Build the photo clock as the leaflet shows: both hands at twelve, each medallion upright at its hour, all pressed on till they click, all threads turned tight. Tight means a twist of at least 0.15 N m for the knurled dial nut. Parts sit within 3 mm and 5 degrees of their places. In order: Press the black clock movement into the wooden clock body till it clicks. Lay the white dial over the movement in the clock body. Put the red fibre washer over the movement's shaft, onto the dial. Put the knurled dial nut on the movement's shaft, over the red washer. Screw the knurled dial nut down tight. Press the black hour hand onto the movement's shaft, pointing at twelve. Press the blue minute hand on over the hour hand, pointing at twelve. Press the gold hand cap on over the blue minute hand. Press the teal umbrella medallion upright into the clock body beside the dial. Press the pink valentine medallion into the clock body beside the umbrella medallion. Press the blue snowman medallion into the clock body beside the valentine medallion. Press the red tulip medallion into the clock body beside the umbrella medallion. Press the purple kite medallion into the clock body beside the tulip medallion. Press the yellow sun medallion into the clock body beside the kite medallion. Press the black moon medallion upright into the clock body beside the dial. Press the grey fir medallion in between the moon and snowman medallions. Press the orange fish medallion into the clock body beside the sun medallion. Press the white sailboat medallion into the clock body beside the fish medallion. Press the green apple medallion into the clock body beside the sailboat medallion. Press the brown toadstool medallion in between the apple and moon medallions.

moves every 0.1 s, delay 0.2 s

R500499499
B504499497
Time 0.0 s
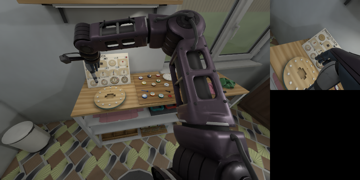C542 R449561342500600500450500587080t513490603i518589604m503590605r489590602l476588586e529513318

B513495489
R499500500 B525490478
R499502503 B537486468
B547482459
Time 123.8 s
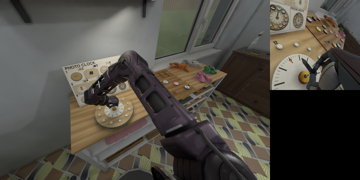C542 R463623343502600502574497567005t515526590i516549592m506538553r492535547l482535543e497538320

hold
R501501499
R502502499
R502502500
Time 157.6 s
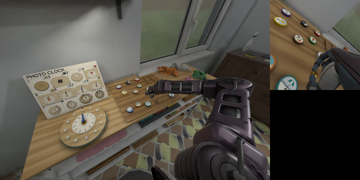C542 R521622364499600504483496598004t515525591i517546592m505538553r492536547l482535543e580555312

R433498470499497500500e449496530
R433499470499497500500
R433498471500497501500
R432498470500496501500
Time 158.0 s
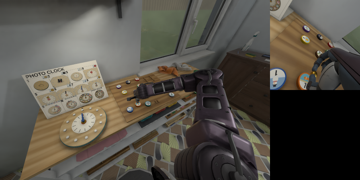C542 R495620353500600504479496598004t515525591i517546592m505538553r492536547l482535543e561553324

R432497470500496500500
R433497470500497500500
R433496470500497500500
R433497470500497501500
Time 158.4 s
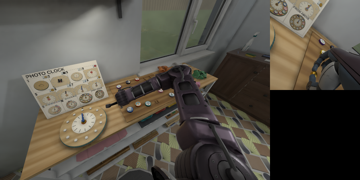C542 R469620342499600504474496596004t515525591i517546592m505538553r492536547l482535543e536555330

R434499470500497501500
R434501470500496500500
R436503471
R439505472500497500500
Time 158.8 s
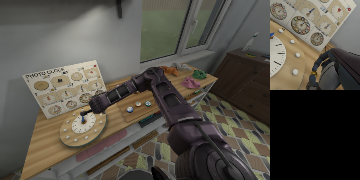C542 R443619330499600503470497595004t515525591i517546592m505538553r492536547l482535543e509556327

R452504477501497501500
R467503484
R484501492
R494500497t501505497i500493495
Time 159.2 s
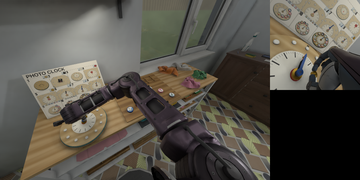C542 R422621321499600503467497594004t515525591i517546592m505538553r492536547l482535543e491559318

Rt500502498i499495496
Rt500501499i499495497m500500501r500500501
Rm500499502r500499501l500500501
Ri501495498l500499501
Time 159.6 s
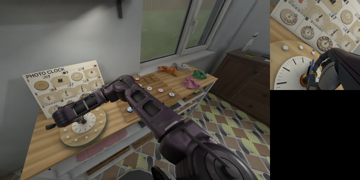C542 R419621320499600504466496594004t516525591i516546592m505538553r492536547l482535543e490560317

Rr500499501
R502500500
hold
hold
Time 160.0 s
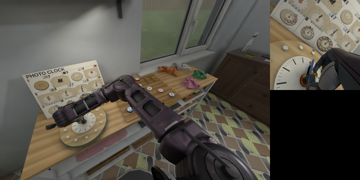C542 R419621320499600504466496594004t516525591i516546592m505537554r492535549l482534544e490560318

R501500499
hold
hold
R500503497e496495498
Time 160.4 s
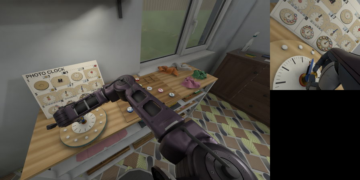C542 R420622320498600504466496594004t516525591i516546593m505537555r492535549l482534544e490560318

R500507496e494495497
hold
R500503498
R500501500
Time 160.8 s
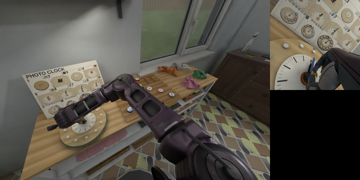C542 R420623319499600504466496594004t516525591i516546593m505537555r492535549l482534544e489558317

R500502501e498496499
R500502501e496493498
Rt499503498i501495497e497492498
R500503500t498504498
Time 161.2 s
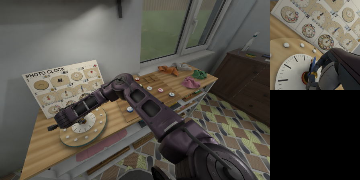C542 R419623320498600504466496594004t516525591i516546592m505537555r492535549l482534544e488557317

R500504500i501494496m500501499r499501499l500501499e496494498
R500503499t499505497i501492495
Rt500505497i502491495r500501498
Rt500506497m500500499
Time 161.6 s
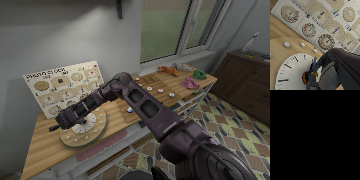C542 R419624320498600504466496594004t515525591i515546592m505538554r491536548l481535544e487554316

hold
hold
R500501499t501512494i500486490m500500501r500500501
R500502499t503521487i501480482e498497499
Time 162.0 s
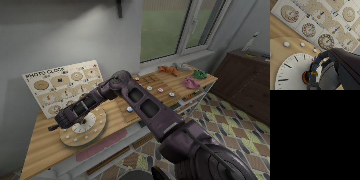C542 R420624320499600504466496594003t514526591i519545592m505538553r492536547l481535543e487554316

R500503499t504525484i503477478
R501504500t505526482i506474476m500500499
R501506500r500500499
R501508500t505526481
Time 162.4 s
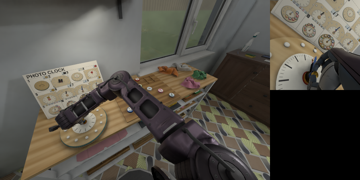C542 R419625320498600504466496594003t513526591i516546593m505538554r492536548l481535543e487554316

hold
hold
R501503501
R501499501
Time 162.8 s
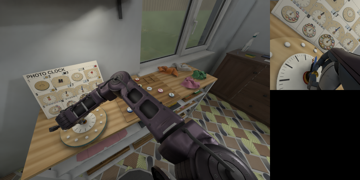C542 R419626320498600504466496594003t514527591i516547593m505538553r492536547l481535543e487555316

R501498501
R501497500e498490498
Ri507473474
hold
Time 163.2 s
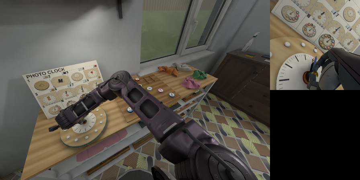C542 R420625319499600503466496594003t515527591i515547593m505538553r492536547l481535543e487553316

hold
R501496500t502520487i505477482
Rt501508496i502491495
Rt500499500i500501500
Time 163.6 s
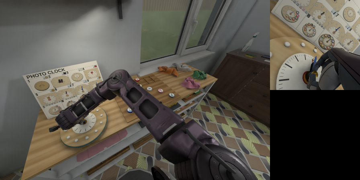C542 R420626319499600503466496594003t515527591i516547593m505538553r492536547l481535543e487553315

R500494500t499497499i499504499
R500488500499500500500t499495499i498506499
R500483500498500499500t498487499i497515499m500499504r500500501l500499503
R500481499497500499500t499492500i498512499m500500505r500498505
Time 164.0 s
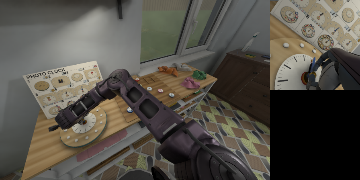C542 R420624320499600503466497594007t515524591i516550593m505538553r492536547l481535543e487551316

R500483498t499497500i499508499m500500505r500499504l501498504e501485499
R500490499i500502499m500500505l500500503e500487498
R500495499t500502500m500499504r500498503l500500501
Rm500499504r500498503l500500501
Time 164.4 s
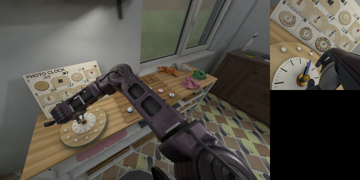C542 R420617320499600501466499594020t514517591i514561592m505537559r492535551l482533547e488545316

Rl500500501
Rm500500501r500501502l501499502
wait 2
Rt500498503i500503505m500500504
Rt500491510i501512512m499504519
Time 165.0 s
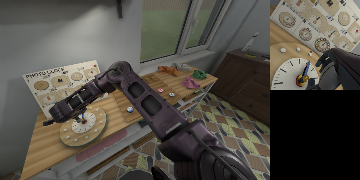C542 R420616320499600500466499594018t514518591i514561591m505536562r492534555l482533550e488545316

Rt501480513i502521512m499523536
Rt501477509i504523507m500544537
Rt499481503i505513502m501547523
Ri504506500m501533507
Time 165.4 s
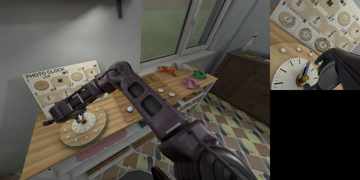C542 R420616320499600500466499594057t515500604i516583605m504556599r492534555l482533550e488545316

Rt498495499m501515500
hold
hold
R512499504500499500500t500510501i500493501m500490500
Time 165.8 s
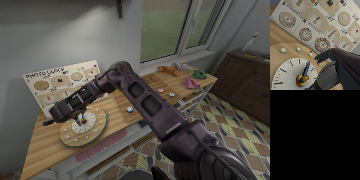C542 R420616320499600500466499594080t513490603i520589604m505589606r492534555l482533550e488545316

R527499510500498500500t500512501m500489500
R547498517500497500500t500508501i500494501m500490500
R559498522500496500500t500504500i500496500e555488524
R566499524500495499500i500496500e564488522
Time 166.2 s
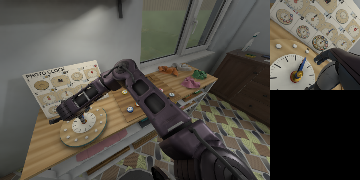C542 R429616323499600500464499593068t513500605i519582606m505579606r492534555l482533550e497543321

R569501525500495499500e570491518
R569503525500495499500t500506500m500497499e574495513
R569503525500495500500t499500500m500500499e579504507
R568504524499495500500t500499500m500501500e584515500
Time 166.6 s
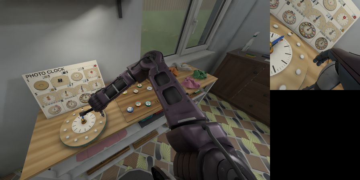C542 R455616333499600501458499591062t513502605i519578606m505577605r492534555l482533550e523540328

R568505524499495499500e585520492
R569506525500495499500t500499500e585524482
R568507525500495499500e578521474
R569509525500495499500e572521467
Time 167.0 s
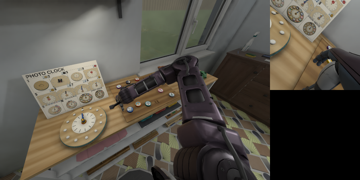C542 R481619343499600500451500587063t513502605i519578606m506578605r492534555l482533550e555547325

R568508525500495500500
R567509524500495500500
R563509523500496500500
R549508518501497499500
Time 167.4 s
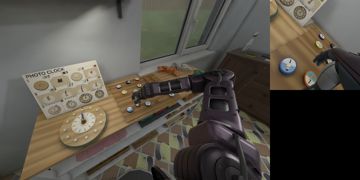C542 R508621353499600500445500584063t513502605i519578606m506578605r492534555l482533550e580553312

R533505512501497499500
R517502506
hold
R500500500
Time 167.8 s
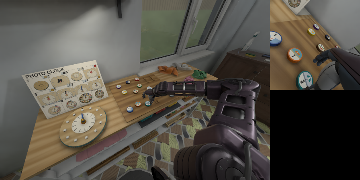C542 R523624359500600500442500582063t513502605i519578606m506578605r492534555l482533550e588555305

hold
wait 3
R498500499
hold
hold
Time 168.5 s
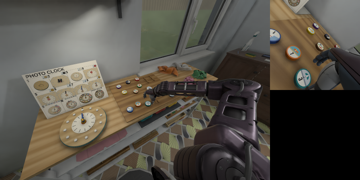C542 R523624359500600500442500582063t513502605i519578606m506578605r492534555l482533550e588555305

hold
R499509498t500505500i500496500m500495500
R499518496
R499522497m500495500
R499518498t500504500i501496500m500495500
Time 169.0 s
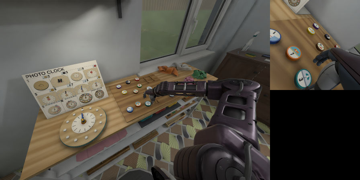C542 R523626359500600500442500581059t513504605i519576606m505575605r492534555l482533550e587555306

R500510499t500504500i501496500m500495500
R500504499t500504500i500496500m500495500
Rt500504500i500496500m500495500
Rt500504500i500495500m500495500
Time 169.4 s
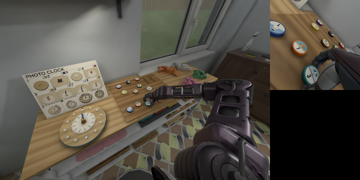C542 R523632358500600500442500581049t513509605i520571606m505569605r492534555l482533550e586556307

Rt500504500m500495500
Rt500499500i500495500m500500499
Ri500495500m500501500
Rt500501500i500499500m500499500
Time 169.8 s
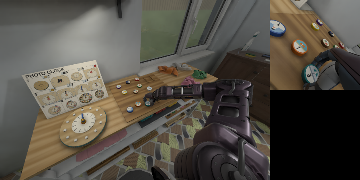C542 R523632358500600500442500582042t513511605i520566606m505565606r492534555l482533550e586556307

Rt500511499i499497499m500494499r500500499
R499498499t501519497i499494499m500491498r500500497l500500498
R499491499t502523495i499490498m500489497
R499482499t502522496l501500498
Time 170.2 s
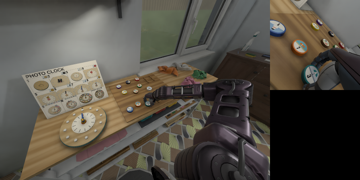C542 R523632358500600500442500582041t513511605i520565605m505565605r492534555l482533550e586556307

R499474500t501522496i499488498m499488497r500500498l501501498
R499473499r500500498
R499481499r500500498l500500498
R499491499r500500498l500500498
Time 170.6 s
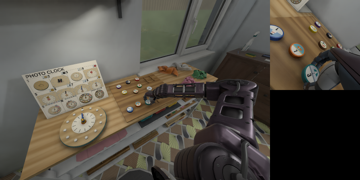C542 R523625358500600500442500582039t513512604i520564605m505564605r492534552l483533547e588555304

hold
Rr499500498l500500498
hold
R493499497500498500500
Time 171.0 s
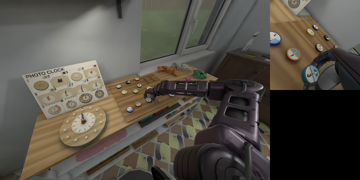C542 R523622358500600500442500581039t513512605i520564605m505564605r492534549l482533544e589555304

R480497493500496500500
R462495487500492500500r500501499l500501499
R444493482500489500500
R433493478500487500500
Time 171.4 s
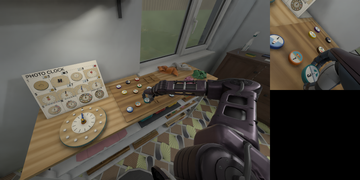C542 R516621356500600500438500578039t513512605i520564605m505564605r491534548l482533543e586554307

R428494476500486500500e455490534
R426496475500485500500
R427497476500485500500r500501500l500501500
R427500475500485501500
